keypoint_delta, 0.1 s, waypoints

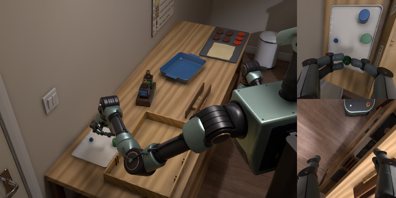R 489 1109 1317, 0 100 0, -96 0 -29, 126, tips 0 -75 146, 12 74 147, -12 74 147. L -223 1109 1113, -24 95 20, 91 30 -29, 14, tips 0 18 129, 12 -13 131, -12 -13 130. Base. Camera 1229, 0 63 78, 100 0 0

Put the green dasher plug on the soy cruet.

R500500499499499501499499501 L506436479450480531478481520t500494497i500504498m500504498 B500500500
